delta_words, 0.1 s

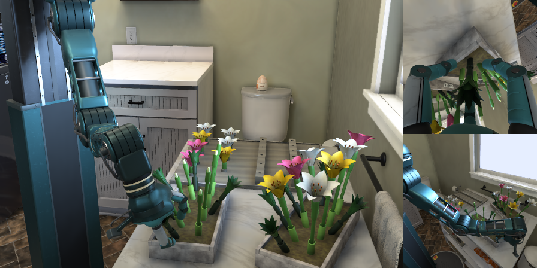R -76 498 848, 26 79 56, -19 -52 83, 54, tips 0 -35 153, 30 17 153, -30 18 153. Base. Camera 585, 0 32 95, 100 0 0

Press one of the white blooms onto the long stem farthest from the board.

R left 2 up 5 near 4 open 2t500499500i501501500m499501500
